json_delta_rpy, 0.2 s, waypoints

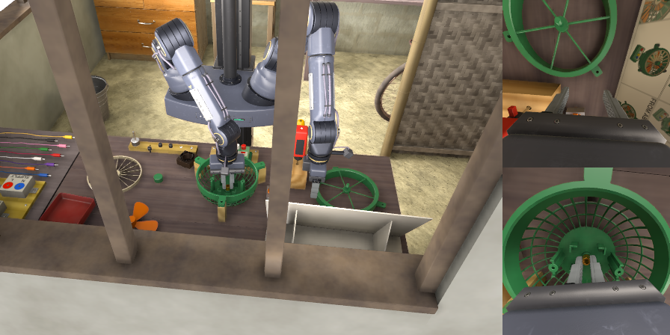R 433 54 34, 0 0 -100, 17 -99 0, 14. L 464 340 93, 0 0 -100, 100 0 0, 65. Base. Camera 1463 226 1085, -73 -7 -68, -10 99 1

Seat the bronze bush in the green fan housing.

{"right": {"position": {"x": -0.4, "y": -0.2, "z": -7.6}, "rotation": {"roll": 0.0, "pitch": 0.1, "yaw": 0.0}, "grip": 0.06}, "left": {"position": {"x": 0.1, "y": 0.0, "z": -0.2}}, "base": {"forward": 0.0, "left": -0.2, "turn_left": 0.0}}
